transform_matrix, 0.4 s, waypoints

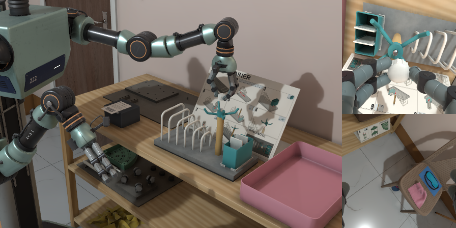R 504 -286 991, 65 -9 -75, 41 -79 45, 126, tips 0 -75 146, 12 74 147, -12 74 147. L 695 221 1046, 0 0 -100, -97 24 0, 21, tips 0 21 145, 12 -17 147, -12 -17 146. Base. Camera 952 -1102 1606, -29 85 -43, 94 33 1
right matrix: 0.639 0.412 0.649 0.504 0.605 -0.791 -0.094 -0.286 0.475 0.453 -0.755 0.991; gripper: 0.126; thumb: 0.000 -0.075 0.146; index: 0.012 0.074 0.147; middle: -0.012 0.074 0.147
left matrix: -0.236 -0.972 0.003 0.695 -0.972 0.236 0.003 0.221 -0.004 -0.002 -1.000 1.046; gripper: 0.021; thumb: 0.000 0.021 0.145; index: 0.012 -0.017 0.147; middle: -0.012 -0.017 0.146
base: 0.000 0.000 0.000

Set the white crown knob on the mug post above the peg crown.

right matrix: 0.636 0.415 0.650 0.504 0.607 -0.790 -0.090 -0.285 0.476 0.451 -0.754 0.991
left matrix: -0.237 -0.972 0.001 0.699 -0.972 0.237 0.004 0.210 -0.004 0.000 -1.000 1.020; gripper: 0.006; thumb: 0.000 0.009 0.141; index: 0.012 -0.007 0.143; middle: -0.012 -0.009 0.143
